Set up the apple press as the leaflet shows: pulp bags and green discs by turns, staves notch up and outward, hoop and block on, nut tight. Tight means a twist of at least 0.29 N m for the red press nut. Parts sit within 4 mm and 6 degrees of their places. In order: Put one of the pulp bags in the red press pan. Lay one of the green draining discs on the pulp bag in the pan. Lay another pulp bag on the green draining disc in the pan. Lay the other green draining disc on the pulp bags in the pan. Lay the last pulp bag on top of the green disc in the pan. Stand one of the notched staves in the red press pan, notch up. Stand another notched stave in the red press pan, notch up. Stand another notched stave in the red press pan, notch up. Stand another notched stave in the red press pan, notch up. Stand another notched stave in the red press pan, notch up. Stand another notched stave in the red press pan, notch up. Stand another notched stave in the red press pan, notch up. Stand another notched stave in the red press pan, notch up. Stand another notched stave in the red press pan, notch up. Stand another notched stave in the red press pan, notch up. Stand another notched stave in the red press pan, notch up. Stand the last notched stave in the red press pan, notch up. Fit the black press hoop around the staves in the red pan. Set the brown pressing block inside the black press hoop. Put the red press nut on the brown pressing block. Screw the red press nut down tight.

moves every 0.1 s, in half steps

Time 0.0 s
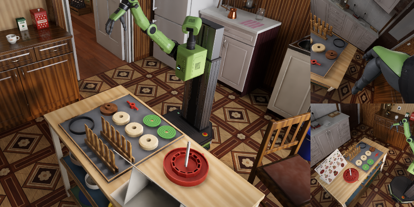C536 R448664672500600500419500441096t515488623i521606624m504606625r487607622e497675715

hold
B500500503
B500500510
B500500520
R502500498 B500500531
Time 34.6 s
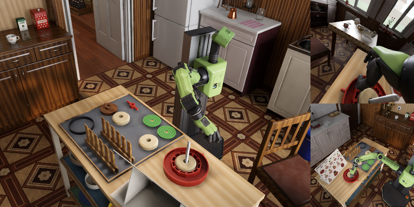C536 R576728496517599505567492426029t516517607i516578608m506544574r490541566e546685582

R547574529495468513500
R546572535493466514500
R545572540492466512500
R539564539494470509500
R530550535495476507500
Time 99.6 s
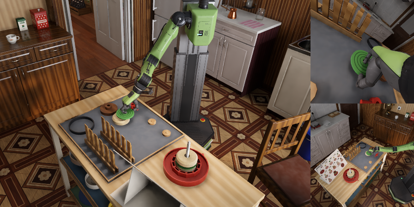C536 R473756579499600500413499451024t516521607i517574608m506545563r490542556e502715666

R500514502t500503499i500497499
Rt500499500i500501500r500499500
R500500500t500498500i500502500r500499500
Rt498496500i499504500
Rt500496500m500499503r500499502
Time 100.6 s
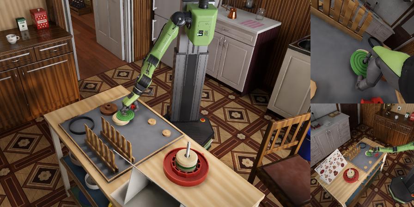C536 R473756580500600500413500451030t516516607i516578608m506544571r490540564e502715666

R503460504507496503500m500500503
R508482507515482505500
R510494508520474508500
R510494508522472508500
R510494508522470508500
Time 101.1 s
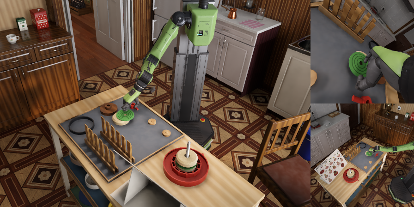C536 R474751581494599510419501441030t516516607i516578608m506544574r490540566e502714664

R510494508522470508500
R510494508520470508500
R510492508520470508500
R510492508522470508500
R508492509522470508500
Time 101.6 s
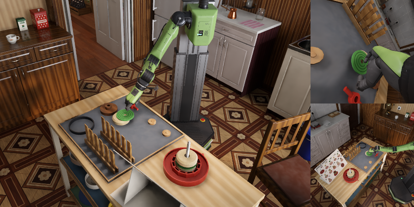C536 R476749584482595526438509422030t516516607i516578608m506544574r490540566e503714663

R508492509522472508500
R506492507520472506500
R505492505517476505500
R503492505513482503500
R502496502507490503500
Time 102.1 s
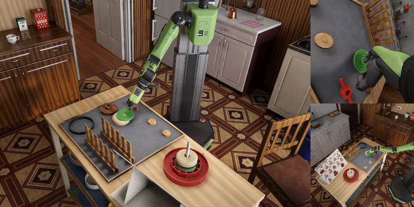C536 R477747586469588536457521412030t516516607i516578608m506544574r490540566e505714662

hold
R500500500
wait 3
Rt500499501i500501502m500500501
Rt501495508i500507510m499501511
Rt502487515i502517516m498512532
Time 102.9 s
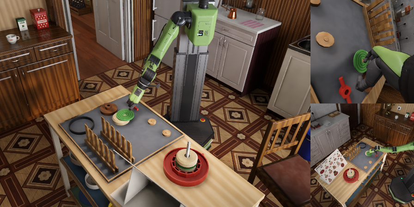C536 R477746587468587537459522411035t517513612i516583615m506544581r490540566e505714662

Rt499478515i504523513m499541547
Rt499478508i507518506m501554538
Rt499486502i506509501m502549517
Rt499493499i504503500m502528502
hold
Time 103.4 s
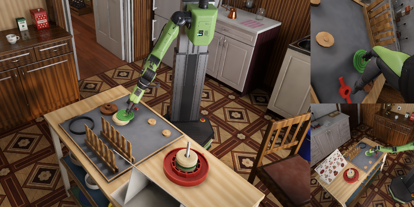C536 R477746587468587537459522411096t516488623i524606624m506605626r490540566e505714662

hold
R502496502507492503500t500510501i500492501m500490500
R505494503511482504500t500515501i500488501m500488500
R505492505515476505500t500515501i500489500m500488500
R506490507520472506500t500512500m500488500
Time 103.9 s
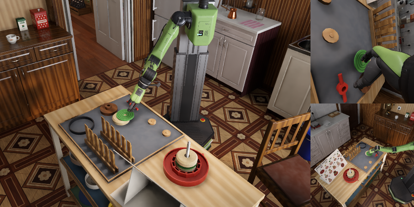C536 R477745587460583539470529409075t515503624i524592626m507593625r490540566e505714661

R506488507520468506500t500513500i500493499m500488500
R505488505520468506500t500514500i500489500m500488500
R503490505522468506500t500512500i500488500m500488500
R503488505522468506500t500510500i500488500m500488500
R505490505520468506500t500509500i500488500m500488500
